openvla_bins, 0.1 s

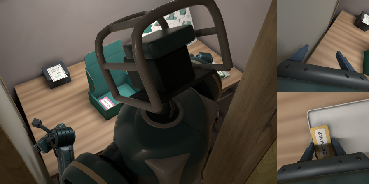R 279 -46 1386, -14 53 84, 80 -43 41, 55. L -357 181 998, -56 17 81, 62 -57 54, 90. Base. Camera 1000, 0 -69 -73

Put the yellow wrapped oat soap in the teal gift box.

128 128 128 128 128 128 115 128 128 128 128 128 128 208 128 128 128
